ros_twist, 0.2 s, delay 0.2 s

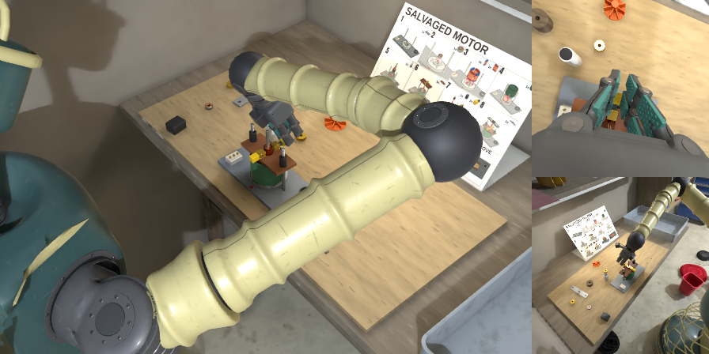R 707 -96 133, 41 -14 -90, -32 -95 0, 13. Base. Camera -227 -681 1068, 58 41 -70, 55 -83 -3

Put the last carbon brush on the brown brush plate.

twist: {linear: {x: -0.015, y: 0.004, z: 0.000}, angular: {x: 0.00, y: 0.00, z: 0.00}}
gripper: {position: 0.000}
cmd_vel: {linear: {x: 0.000, y: 0.000}, angular: {z: 0.00}}
